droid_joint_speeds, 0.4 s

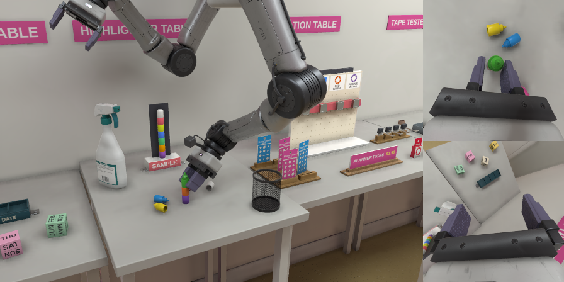R joints 24 -10 -34 114 16 -96 119, 465 96 472, 43 54 -73, 82 10 56, 94. L joints -29 13 -44 91 -62 -69 109, 144 158 59, 57 42 -71, 60 -80 0, 30. Torso joints 666. Base. Camera 15 1111 536, 6 -94 -34, -100 -6 0

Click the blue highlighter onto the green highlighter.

[0.00, 0.00, 0.00, 0.00, 0.00, 0.00, 0.00, 0.00, -0.12, 0.02, -0.01, 0.27, -0.02, -0.11, -0.15, 0.68, 0.000, 0.000, 0.000, 0.000]
